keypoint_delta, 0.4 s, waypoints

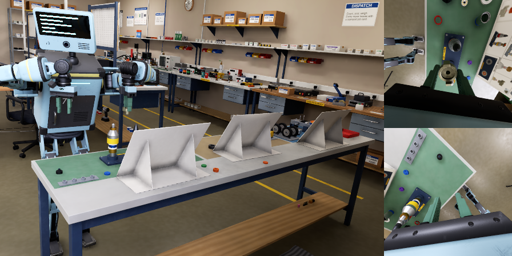R -581 348 1472, 1 100 0, -100 1 0, 36. L -311 344 1632, 0 100 1, 53 1 -85, 41. Base. Camera 1438, 2 25 97, 100 -9 0

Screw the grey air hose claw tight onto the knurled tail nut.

R500500500495500500504500500 L437509426502500512499500485 B500500500
